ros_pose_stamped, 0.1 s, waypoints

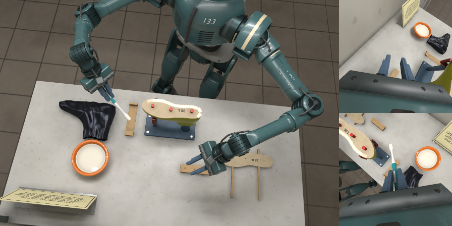R 520 -107 297, 8 47 -88, 99 -14 2, 12. L 551 302 262, 57 -41 -71, -58 -81 1, 28. Base. Camera 797 325 1346, -32 -18 -93, -58 81 4
right_pose: {position: {x: 0.5196, y: -0.1070, z: 0.2969}, orientation: {x: -0.729, y: -0.639, z: -0.192, w: 0.153}}
right_gripper: {position: 0.0116}
left_pose: {position: {x: 0.5515, y: 0.3022, z: 0.2623}, orientation: {x: 0.882, y: -0.282, z: 0.359, w: 0.119}}
left_gripper: {position: 0.0279}
base: {forward: 0.0000, left: 0.0000, turn_left: 0.000}

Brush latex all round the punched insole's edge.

right_pose: {position: {x: 0.5336, y: -0.1094, z: 0.2837}, orientation: {x: -0.768, y: -0.593, z: -0.199, w: 0.137}}
right_gripper: {position: 0.0000}
left_pose: {position: {x: 0.5509, y: 0.3020, z: 0.2626}, orientation: {x: 0.882, y: -0.282, z: 0.359, w: 0.119}}
base: {forward: 0.0002, left: -0.0003, turn_left: -0.001}
